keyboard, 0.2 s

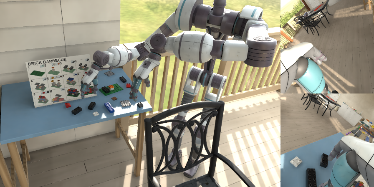R -279 925 1344, -4 100 -8, -66 -9 -75, 51, tips 21 9 154, 21 107 155, 9 54 93. L 47 677 1041, 0 100 0, 54 0 84, 119, tips 21 13 152, 30 -130 154, 6 -130 154. Base. Camera 1803, 4 56 83, 100 -7 0

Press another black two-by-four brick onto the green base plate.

R> a32 f8 s32 i2 q5
